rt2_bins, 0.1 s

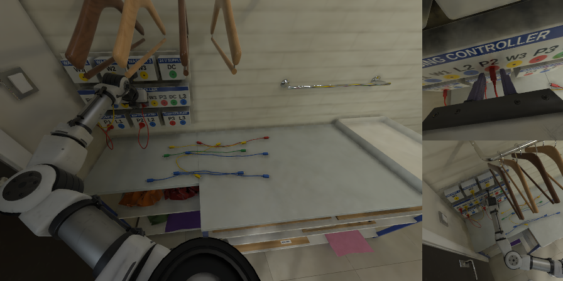R 938 264 273, 71 0 -70, 0 -100 0, 32. Base. Camera 253 -9 608, 74 -8 -67, -11 -99 0

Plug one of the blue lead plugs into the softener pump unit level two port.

0 123 128 131 128 128 128 181 128 128 128
